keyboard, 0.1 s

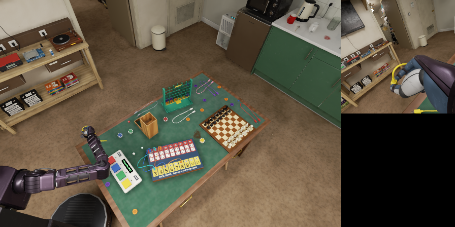R -646 1236 740, -87 43 24, 26 -1 96, 2, tips 12 28 104, 13 48 105, 6 38 53, -9 35 47, -18 35 43. Base. Camera 1472, 0 81 59, 100 0 0

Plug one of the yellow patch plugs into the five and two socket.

> d1 r18 w2 q1 l1 x2
